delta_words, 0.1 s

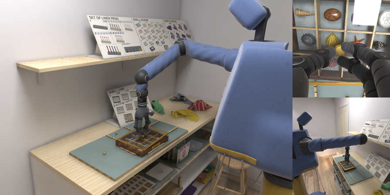R -1 674 1392, 4 100 1, -62 3 -78, 4, tips 0 -21 178, 15 9 176, -15 3 174. Base. Camera 772, 1 30 95, 100 -3 0

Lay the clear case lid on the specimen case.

R left 2 down 2 near 3 tipaway 0 close 4t500520492i500495499m500500500 B500500500
